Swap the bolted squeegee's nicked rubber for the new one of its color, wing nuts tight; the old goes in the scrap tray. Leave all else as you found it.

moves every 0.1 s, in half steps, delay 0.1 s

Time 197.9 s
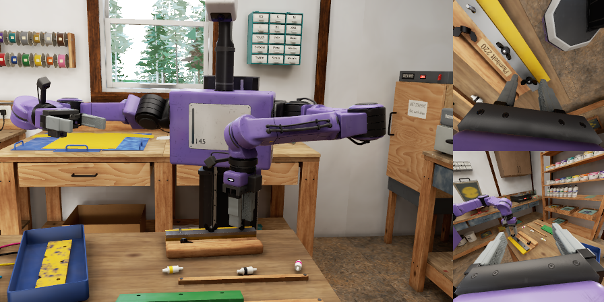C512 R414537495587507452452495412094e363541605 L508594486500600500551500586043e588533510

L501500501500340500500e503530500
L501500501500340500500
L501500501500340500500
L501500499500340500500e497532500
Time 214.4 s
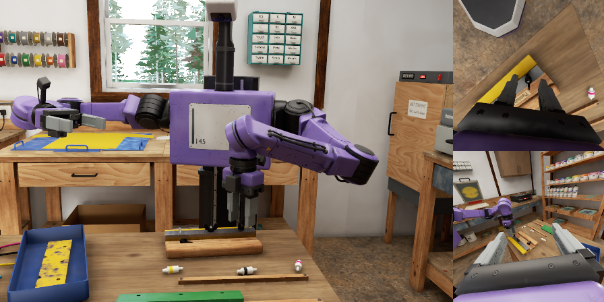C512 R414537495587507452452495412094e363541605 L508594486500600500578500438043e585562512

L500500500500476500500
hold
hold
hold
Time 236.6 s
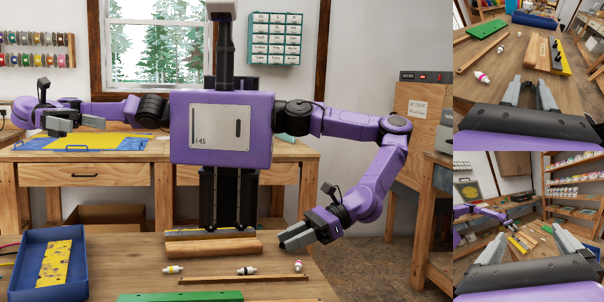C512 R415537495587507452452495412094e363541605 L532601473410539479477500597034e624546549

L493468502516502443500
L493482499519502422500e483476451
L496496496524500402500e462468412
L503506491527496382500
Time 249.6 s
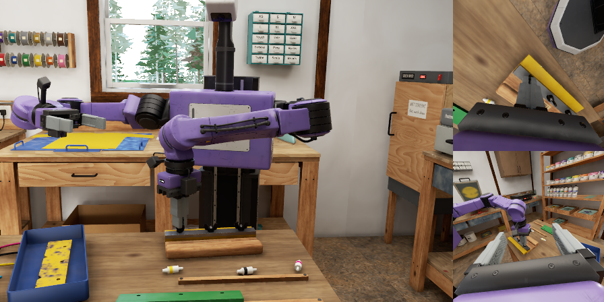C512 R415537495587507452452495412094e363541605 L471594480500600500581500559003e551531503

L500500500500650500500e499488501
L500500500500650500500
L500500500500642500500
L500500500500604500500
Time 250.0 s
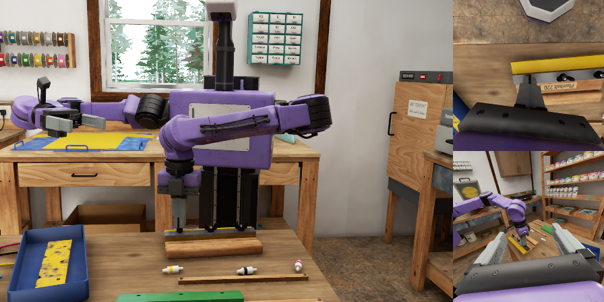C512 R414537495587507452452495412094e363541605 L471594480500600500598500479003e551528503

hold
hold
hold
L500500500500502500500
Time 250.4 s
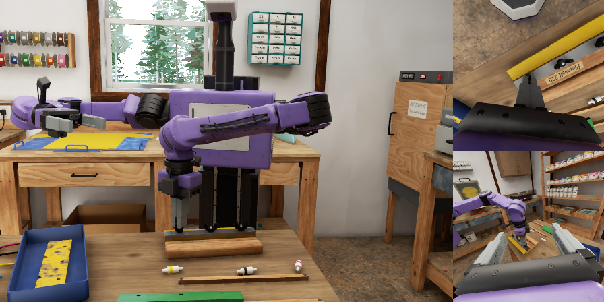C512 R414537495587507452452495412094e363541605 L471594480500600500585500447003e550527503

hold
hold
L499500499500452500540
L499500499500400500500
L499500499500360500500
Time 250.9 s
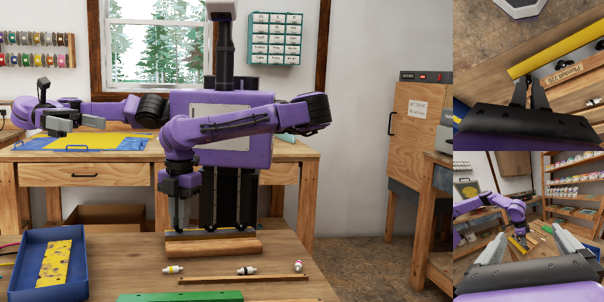C512 R414537495587507452452495412094e363541605 L471594480500600500590500457030e550527503

L499500499500346500500
L501500499500342500500e506522497
L501500499500340500500
L501500501500340500500
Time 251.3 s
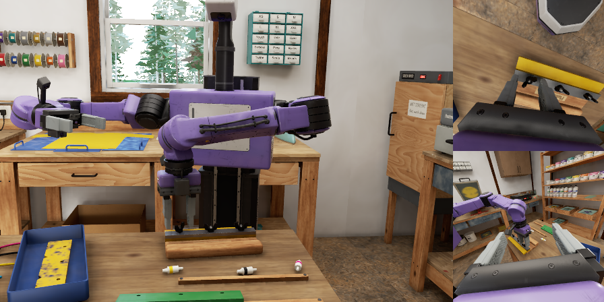C512 R414537495587507452452495412094e363541605 L471594479500600500592500539043e550529503

L500500500500340500500
L500500500500340500500
L500498500500340500500
L501500501500340500500e507528498
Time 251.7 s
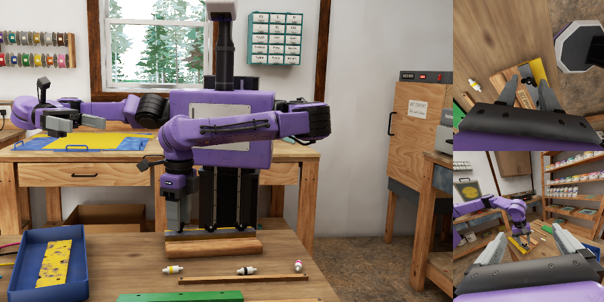C512 R414537495587507452452495412094e363541605 L471594479500600500527500596043e551533502

L500500500500340500500
L500500500499340499500
L500500500499340499500
L500500500499340499500
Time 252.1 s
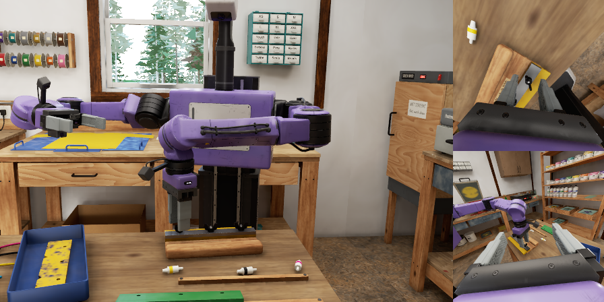C512 R415537495587507452452495412094e363541605 L471594479500600500441500581043e551537502

L500500500500340500500
L501500499500340500500e501536501
L501500499500340500500
L501502501500340500500
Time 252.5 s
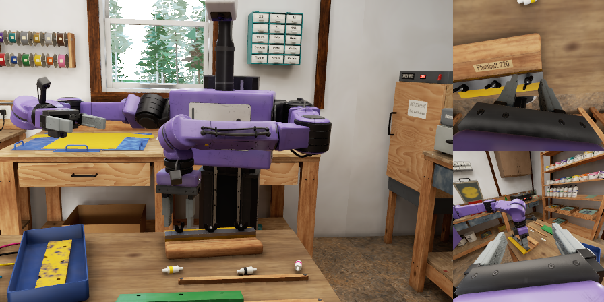C512 R414537495587507452452495412094e363541605 L471594479500600500400500505043e551541502

L500500500500340500500
L501500501500340500500
L500500500500340500500
L500500500500340500500
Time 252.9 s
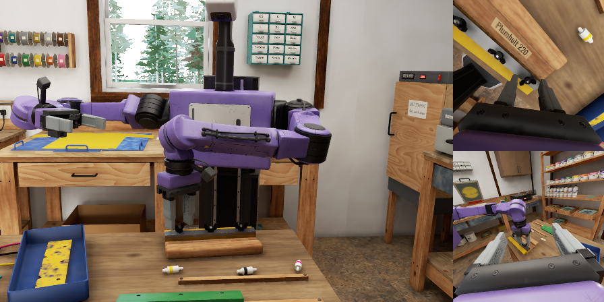C512 R414537495587507452452495412094e363541605 L471594479500600500434500425043e551547503

L500500500500340500500
L500500500501340499500
L501502501501340499500e488542510
L500500500500340500500
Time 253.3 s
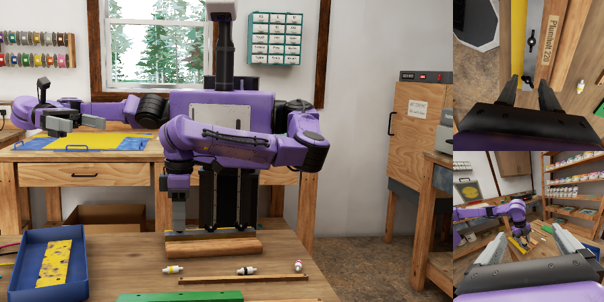C512 R414537495587507452452495412094e363541605 L471594479500600500518500402043e550552503

L501500501500348500500
L500500500500390500500e488536510
L500500500500438500500
hold
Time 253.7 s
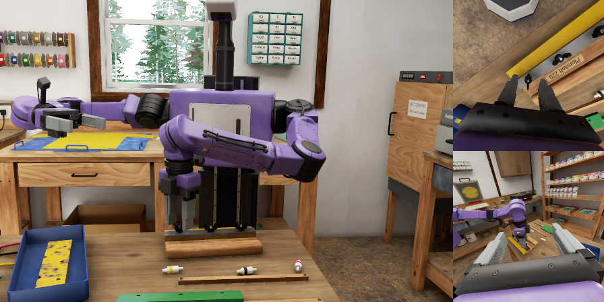C512 R414537495587507452452495412094e363541605 L471594479500600500581500441043e548559505

hold
hold
hold
L501500501500508500460
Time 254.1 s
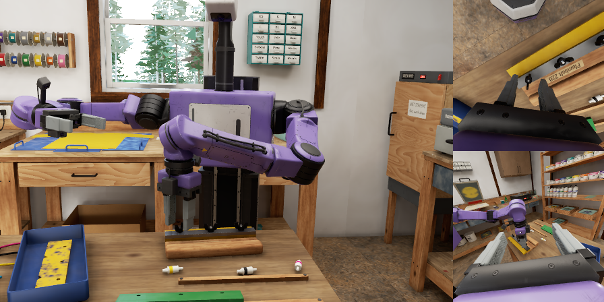C512 R414537495587507452452495412094e363541605 L471594479500600500584500446043e548560506

L501500501500524500460
L500502500500564500474
L500502500500606500500
L500504500500638500500
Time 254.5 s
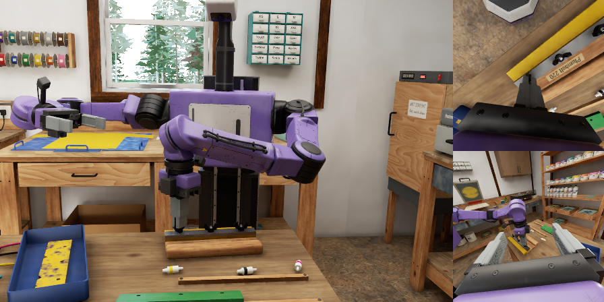C512 R414537495587507452452495412094e363541605 L471594479500600500572500431003e548560505

L500504500500652500500
L500506500499656499500
L501506499499656499500
L501506499500658500500
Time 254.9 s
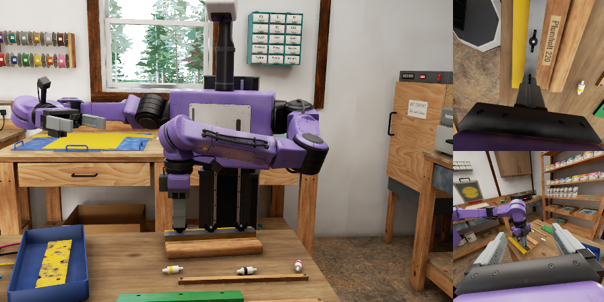C512 R415537495587507452452495412094e363541605 L471594480500600500497500400003e550554504

L501506499500658500500
L501506499500658500500
L501506499500658500500
L500504497500658500500
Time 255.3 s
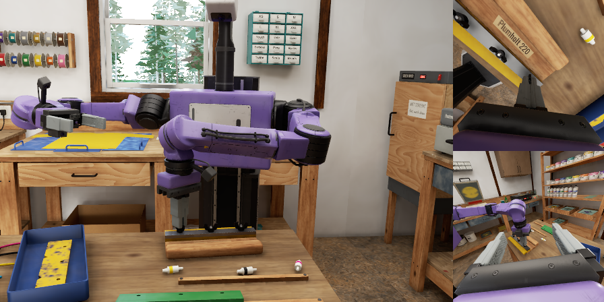C512 R415537495587507452452495412094e363541605 L471594480500600500421500439003e551548503

L500504497500658500500e504474498
L500504497500658500500
L500504497500660500500
L500504497500660500500
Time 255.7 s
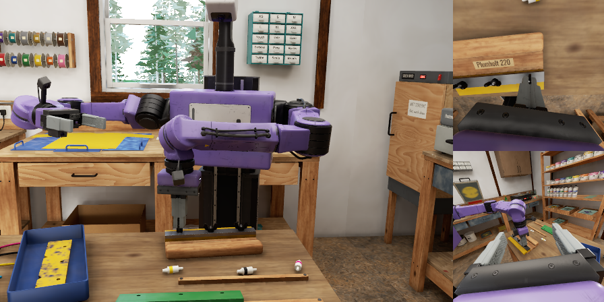C512 R415537495587507452452495412094e363541605 L471594480500600500403500522003e551543502

L499504499500660500500
L499504499500658500500
L499504499500658500500
L497504500500658500500
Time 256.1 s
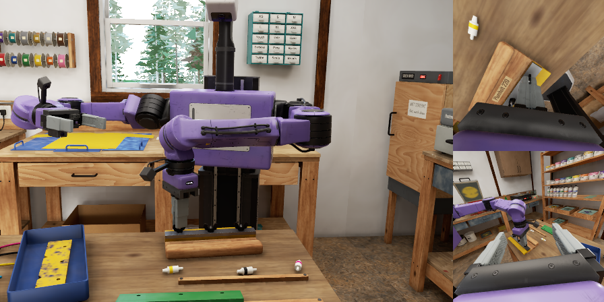C512 R415537495587507452452495412094e363541605 L471594480500600500456500590003e552537502

L497504500500658500500e499482501
L497504500500660500500
L499504501500660500500
L499504501500660500500
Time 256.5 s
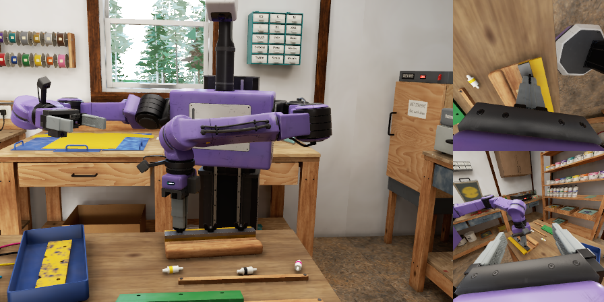C512 R415537495587507452452495412094e363541605 L471595479500600500542500591003e551534502

L499502501500658500500
L499500501500658500500
L500500503500658500500
L500500503500660500500
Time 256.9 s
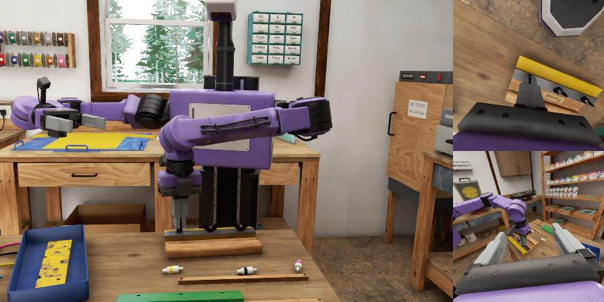C512 R414537495587507452452495412094e363541605 L471595479500600500597500525003e551530503

L500500503500652500500
L500500503500610500500
L501500501500562500500
hold
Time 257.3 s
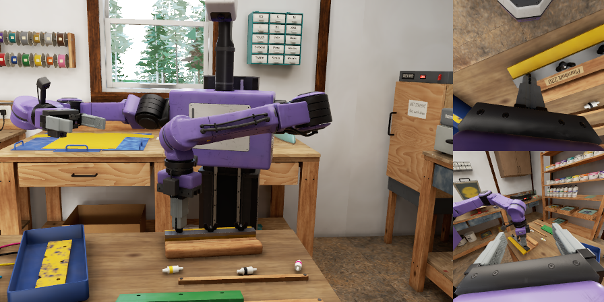C512 R414537495587507452452495412094e363541605 L471595480500600500587500451003e551527503

hold
hold
hold
L501500501499450499540e500514497
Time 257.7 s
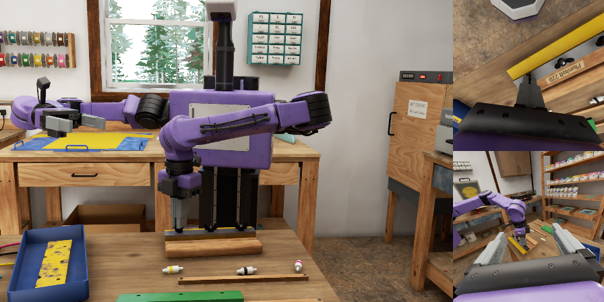C512 R414537495587507452452495412094e363541605 L471595480500600500584500446003e551527503

L501500501500400500500
L500500500500360500500
L501498499500346500500
L500500500500342500500
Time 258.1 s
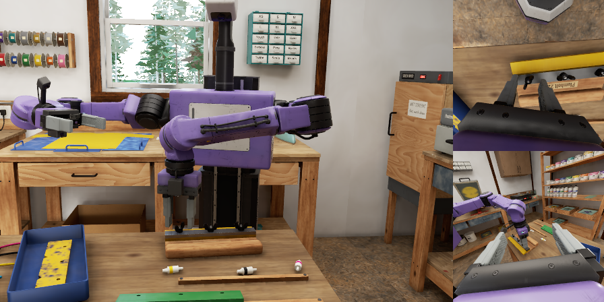C512 R415537495587507452452495412094e363541605 L471595480500600500600500496043e551529503

L500500500500340500500
L500500500500340500500
L500500500500340500500
L500500500500340500500
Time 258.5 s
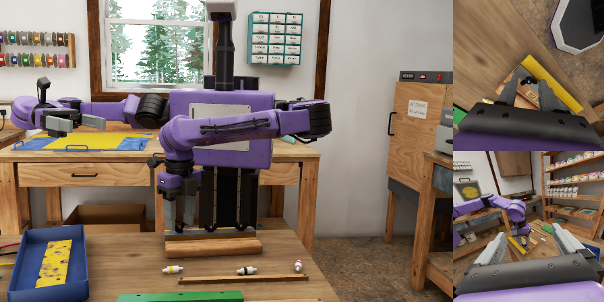C512 R414537495587507452452495412094e363541605 L471595480500600500566500575043e551531503

L500500500500340500500e504526498
L501500501500340500500
L500500500500340500500
L500500500500340500500
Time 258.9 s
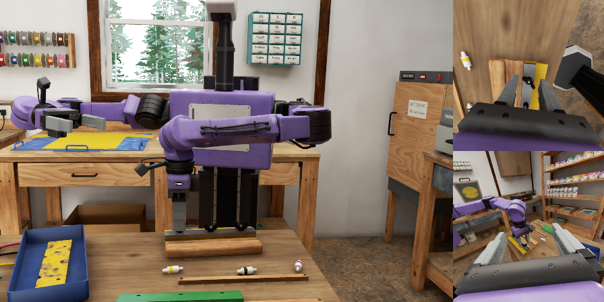C512 R414537495587507452452495412094e363541605 L471595480500600500482500598043e552535502

Re500498500 L500500500500340500500e501532499
L500500500500340500500
L501500501500340500500
L500500500499340499500
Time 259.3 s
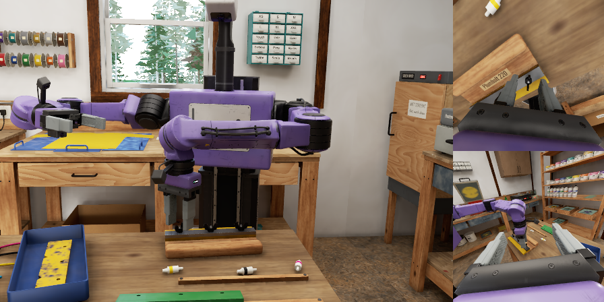C512 R414537495587507452452495412094e363541605 L471595480500600500412500548043e552540502

L500500500499340499500
L500500500500340500500
L501502501500340500500e494538503
L501500501500340500500
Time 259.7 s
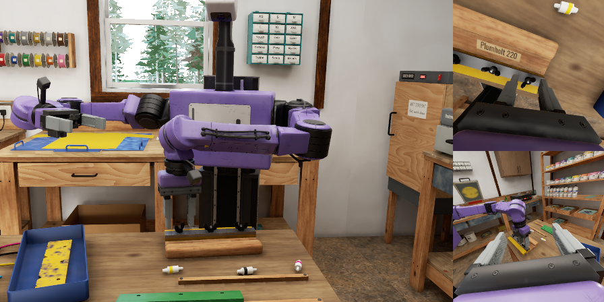C512 R414537495587507452452495412094e363541605 L471594480500600500408500461043e552544502

L500500500500340500500
L500500500500340500500
L500500500500340500500
L500500500500340500500
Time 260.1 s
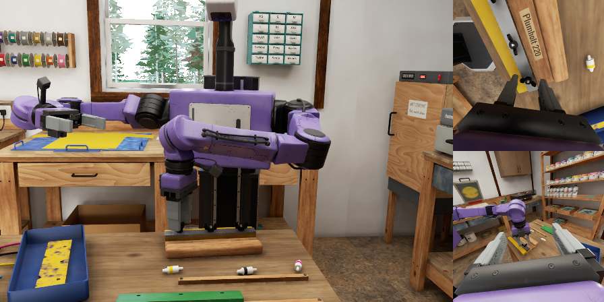C512 R414537495587507452452495412094e363541605 L471594480500600500473500404043e551551503

L500500500500340500500
L500500500500340500500
L500500500500348500500e485544513
L501500499500390500500
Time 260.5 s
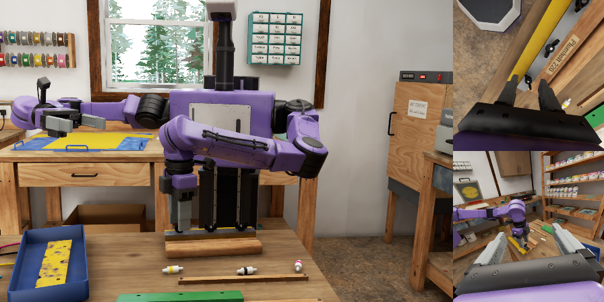C512 R414537495587507452452495412094e363541605 L471594480500600500559500419043e549556504

L501502501500438500500
hold
hold
hold
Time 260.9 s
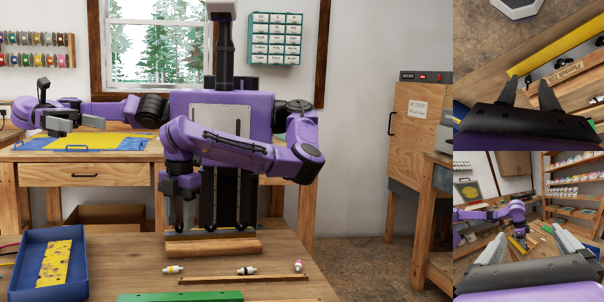C512 R414537495587507452452495412094e363541605 L471595480500600500584500446043e548561506

hold
L501498499500508500460
L501498499500522500460
L500500500500564500465
L500502500500606500500
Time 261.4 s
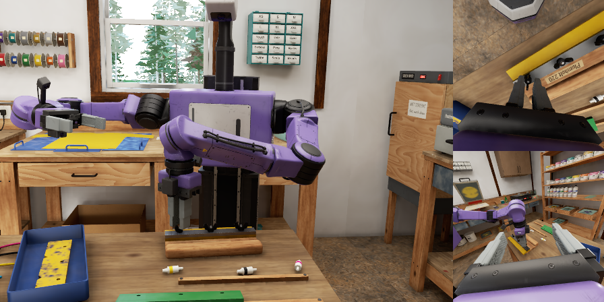C512 R414537495587507452452495412094e363541605 L471594480500600500582500443005e548560506

L500504500500638500500
L500506500500652500500
L500506500500656500500
L500506500500658500500
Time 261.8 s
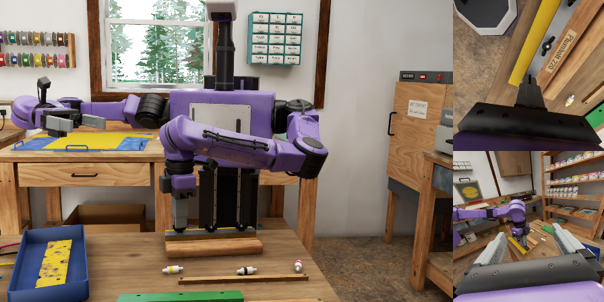C512 R415537495587507452452495412094e363541605 L471595480500600500530500405003e550556504

L500506500500658500500
L500506500500658500500
L500506500500658500500
L500506500500658500500
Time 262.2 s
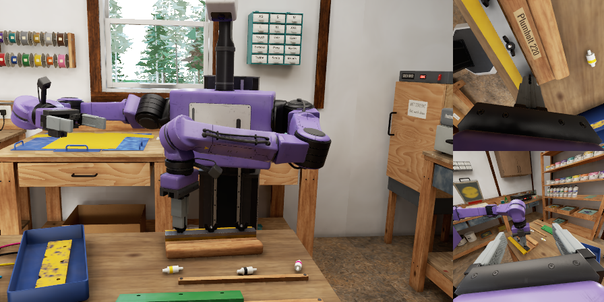C512 R415537495587507452452495412094e363541605 L471595480500600500445500416003e551549503

L500506500500658500500e503474497
L500506500500658500500
L500506500500660500500
L500506500500660500500
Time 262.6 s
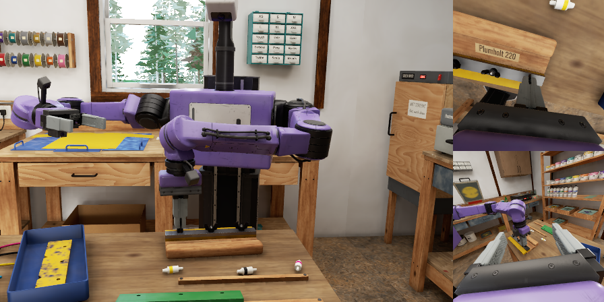C512 R415537495587507452452495412094e363541605 L471595480500600500401500489003e552544502

L500506500500660500500
L499506501500658500500
L499506501500658500500
L499504501500658500500
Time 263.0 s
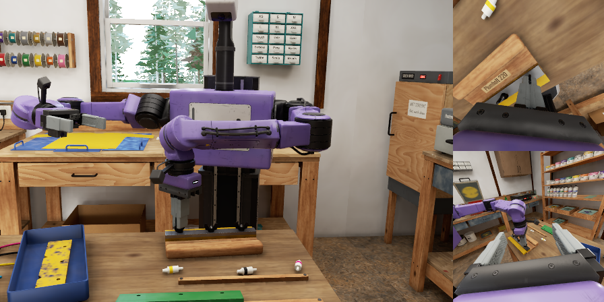C512 R415537495587507452452495412094e363541605 L471595480500600500429500571003e552539502

L499504501500660500500e501484501
L499504501500660500500
L499504501500660500500
L499504501500658500500
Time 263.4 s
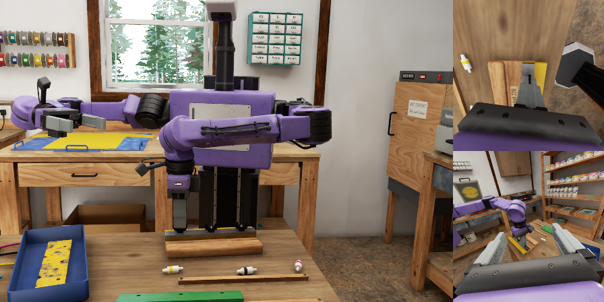C512 R415537495587507452452495412094e363541605 L471595480500600500510500599003e552535502

L499504501500658500500
L499502501500658500500
L497502503500660500500
L499500504500660500500
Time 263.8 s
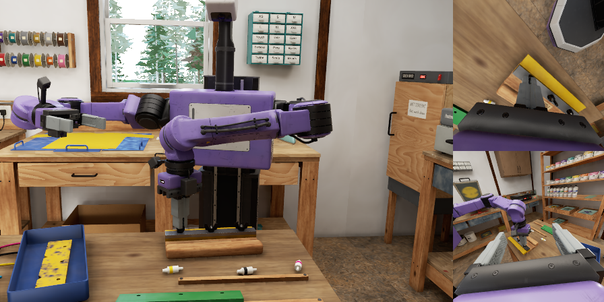C512 R415537495587507452452495412094e363541605 L471595480500600500583500555003e551531503

L500500503500660500500
L499500501500650500500
L500500500500608500500
L500500500500562500500
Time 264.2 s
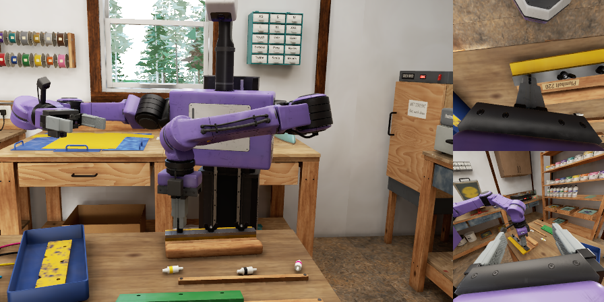C512 R414537495587507452452495412094e363541605 L471595480500600500596500470003e551528503

hold
hold
hold
hold
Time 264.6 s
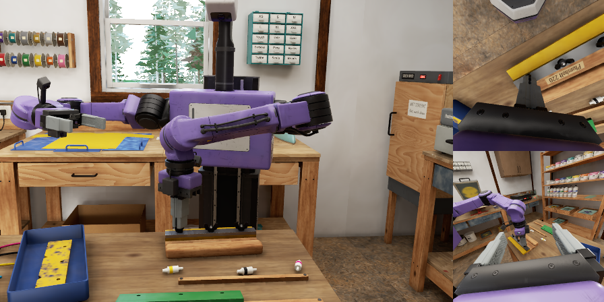C512 R414537495587507452452495412094e363541605 L471595480500600500584500446003e551527503

L500500500500450500540e500512497
L500500500500400500500
L500500500500360500500
L500500500500346500500
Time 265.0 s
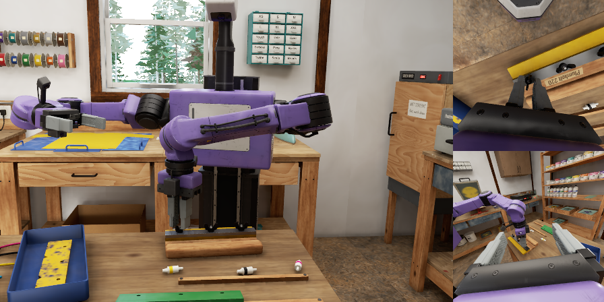C512 R414537495587507452452495412094e363541605 L471595480500600500594500465036e551528503

L501500501500342500500
L500500500500340500500
L500500500500340500500
L500500500500340500500e500526497
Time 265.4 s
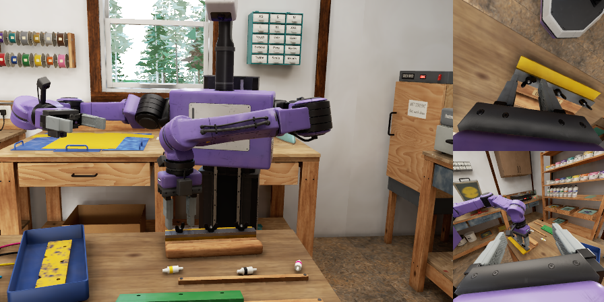C512 R414537495587507452452495412094e363541605 L471595480500600500587500549043e551530503

L500500500500340500500
L501500499500340500500
L501500501500340500500
L501500501500340500500
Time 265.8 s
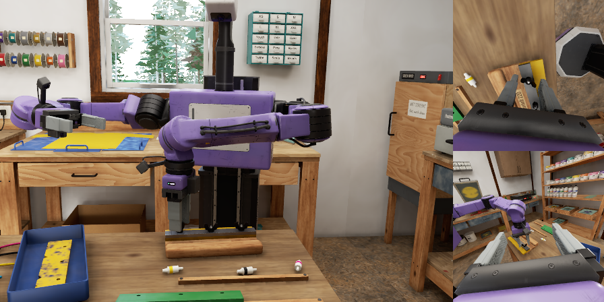C512 R414537495587507452452495412094e363541605 L471595480500600500516500599043e551534502

L501500501500340500500e503530497
L500500500500340500500
L500500500500340500500
L500500500500340500500
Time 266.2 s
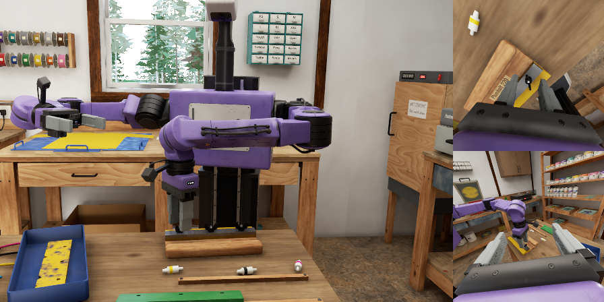C512 R414537495587507452452495412094e363541605 L471595480500600500433500574043e552539502

L500500500499340499500
L500500500499340499500
L500500500500340500500e497538503
L500500500500340500500
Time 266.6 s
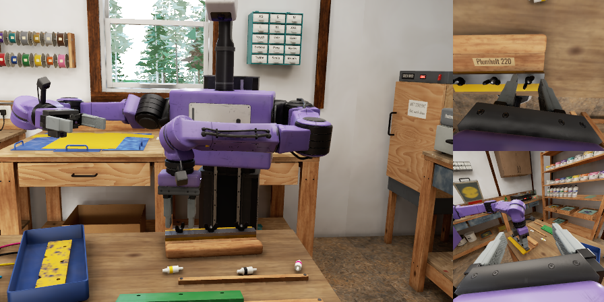C512 R414537495587507452452495412094e363541605 L471595480500600500400500494043e552543502

L501500501500340500500
L500500500500340500500
L501500501500340500500
L500502500500340500500
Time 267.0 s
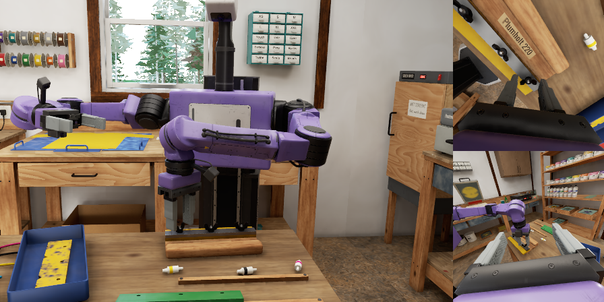C512 R414537495587507452452495412094e363541605 L471595480500600500443500418043e551549503

L500500500500340500500
L500500500500340500500
L500500500500340500500
L500502500500348500500e483546515
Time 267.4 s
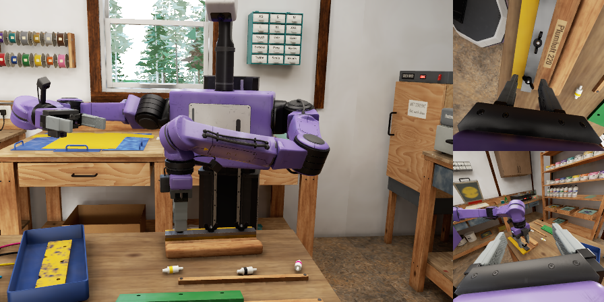C512 R414537495587507452452495412094e363541605 L471595480500600500528500404043e550555504

L500500500500390500500
L501500501500438500500
hold
hold
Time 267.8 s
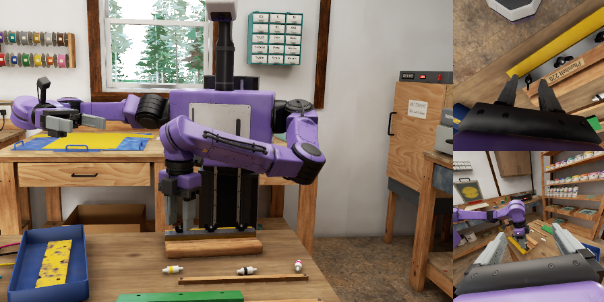C512 R414537495587507452452495412094e363541605 L471595480500600500583500444043e548561506

hold
hold
L500500500500508500460
L500500500500522500460
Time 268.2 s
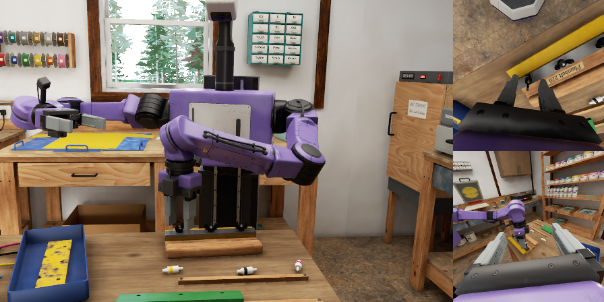C512 R414537495587507452452495412094e363541605 L471595480500600500584500446043e548561506

L501502499500562500468
L500502500500604500500
L500504500500636500500
L500504500500652500500
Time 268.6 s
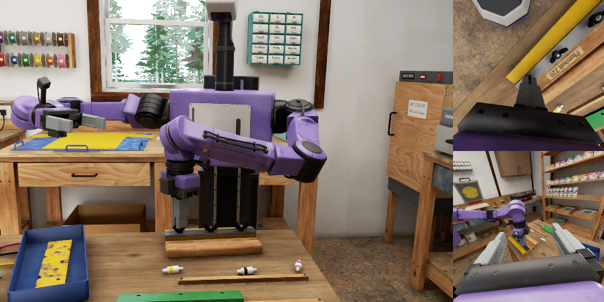C512 R415537495587507452452495412094e363541605 L471595480500600500559500419004e549559505

L500504500500656500500
L500504500500656500500
L500504500500656500500
L500504500500656500500
